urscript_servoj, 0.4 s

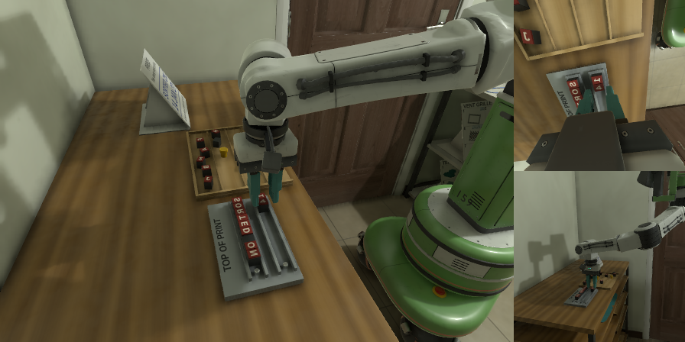R joints -73 73 100 82 -74 -79 74, 774 231 58, 0 0 -100, -100 -7 0, 26. Torso joints 532. Base. Camera 863 634 412, -15 -79 -59, -98 18 0
servoj([-1.2774, 1.2722, 1.7401, 1.4360, -1.2933, -1.3711, 1.2853])
rq_move(184)
set_torso([0.532])
set_base([0.000, 0.000, 0.0000])

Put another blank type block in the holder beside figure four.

servoj([-1.2577, 1.2948, 1.7368, 1.5282, -1.2984, -1.4006, 1.3409])
set_torso([0.533])
set_base([0.000, 0.000, -0.0002])
